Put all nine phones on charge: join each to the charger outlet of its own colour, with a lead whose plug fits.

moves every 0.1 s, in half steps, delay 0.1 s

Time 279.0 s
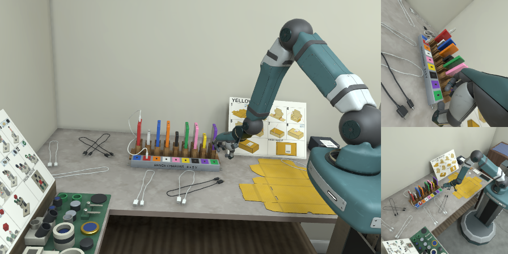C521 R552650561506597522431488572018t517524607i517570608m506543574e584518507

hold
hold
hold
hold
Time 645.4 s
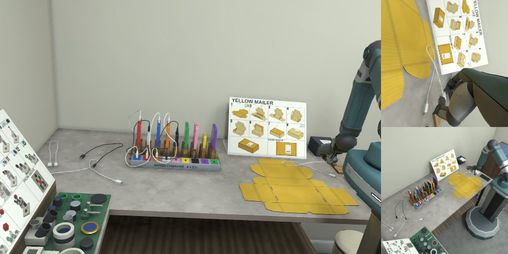C521 R678657581544587523465493594004t519533607i518559608m507545563e664527523

R487442504489520526500
R486424502488520522500
R487406498489518520500
R486398496492516517500
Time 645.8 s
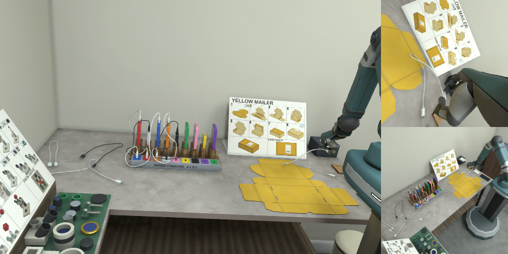C521 R674642581530595510481496598004t519533607i518559608m507545563e661514515

R484396496492514515500
R484398496491512513500
R486398496491512513500
R486396496491514513500
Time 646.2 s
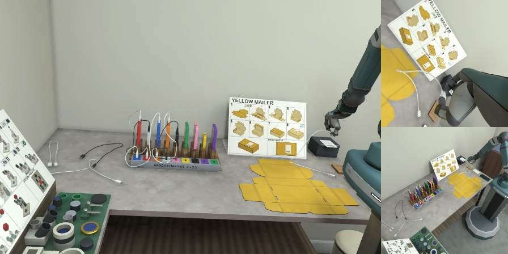C521 R670620579519598501491500600004t519533607i518559608m507545563e658498500

R486396494491514513500
R485398492493510511500
R485398490495506506500
R482398489497502503500
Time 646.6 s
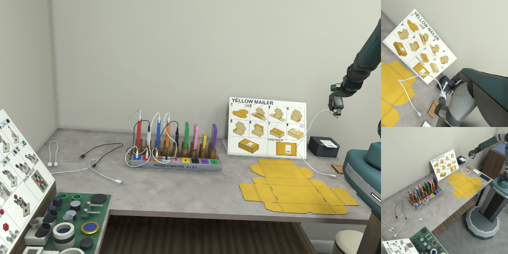C521 R667597577511599495500505600004t519533607i518559608m507545563e655489485

R480400487499498502500
R480400487
R481400485498496501500
R480400483498496501500
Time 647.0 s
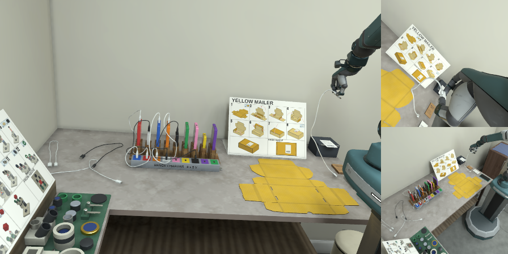C521 R663575574509599495499506600004t519533607i518559608m507545563e652484470

R478400483500496500500
R469404486500492500500
R455414488500490500500
R431444493498484501500
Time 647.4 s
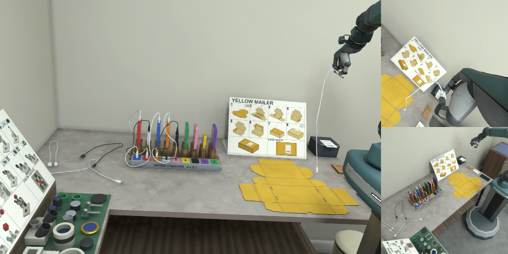C521 R657553571510599495494505600004t519533607i518559608m507545563e650481459

R407474496498478501500
R394496496500476500500
R391502490500476500500
R391504484500476500500
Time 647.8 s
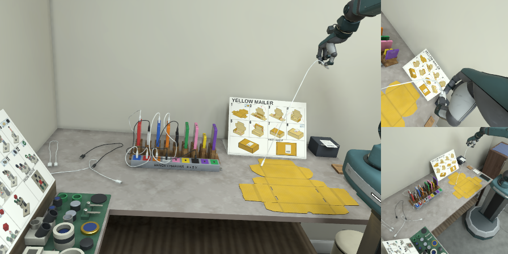C521 R638548570511599496478506597004t519533607i518559608m507545563e649481457

R390504480500476500500
R391504476501474502500
R391504470501474502500
R393504463501476502500
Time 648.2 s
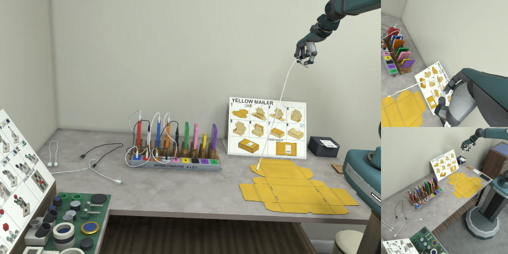C521 R615548565512599499460506591004t519533607i518559608m507545563e647481457

R396506460500476500500
R397506455498474501500
R398504451498476501500
R400504444501476502500
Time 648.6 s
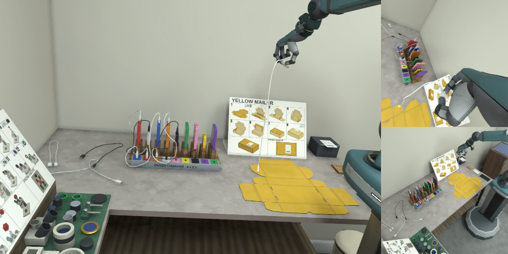C521 R594549557512599500444507582004t519533607i518559608m507545563e646481456

R405504438501474502500
R408504435500474500500
R415506438500476500500
R446504458
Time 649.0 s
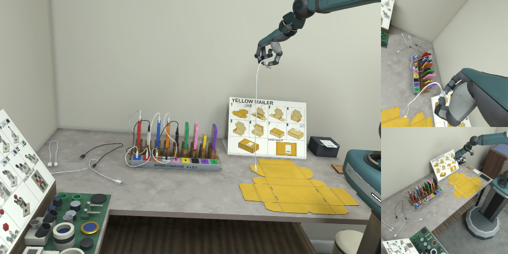C521 R575549545512599503429506570004t519533607i518559608m507545563e645481456

R478502482499496502500
hold
Rt501527482i506475480
hold
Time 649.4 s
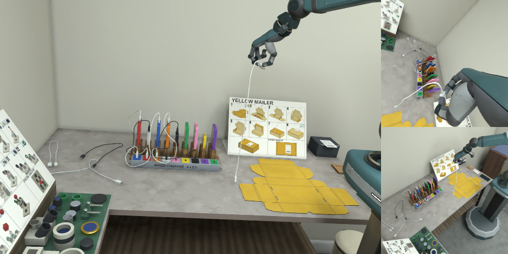C521 R571550541511599503426506567004t519533607i518559608m507545563e644481455

hold
R498502499
hold
hold
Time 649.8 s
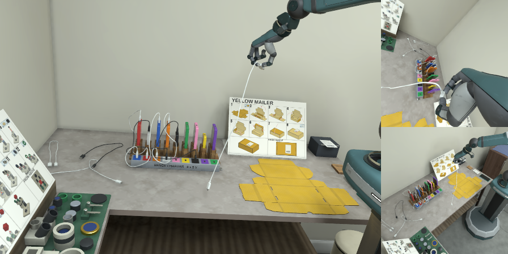C521 R570550541511599503426506567004t517533607i518559608m507545563e644481455

hold
hold
hold
hold
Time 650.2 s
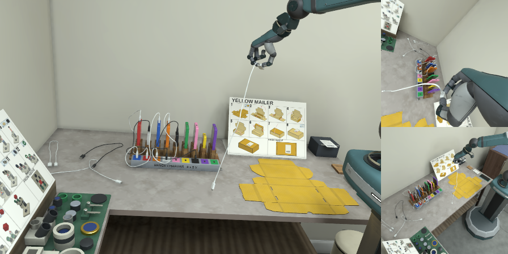C521 R570550541511599503426506567003t516533607i518559608m507545563e644481455

hold
hold
hold
hold
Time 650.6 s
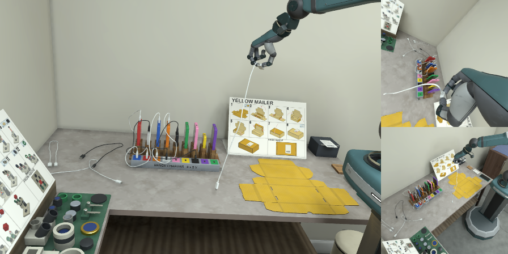C521 R570550541511599503426506567003t516533607i518560608m507545563e644481455

hold
hold
hold
hold
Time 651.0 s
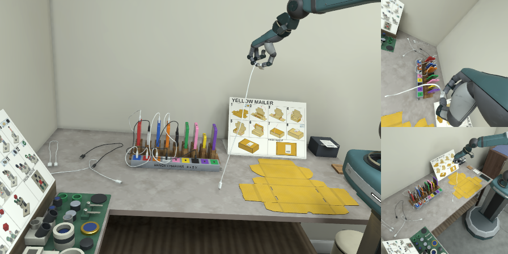C521 R570550541511599503426506567003t516533607i518560608m507545563e644481455

hold
hold
hold
hold
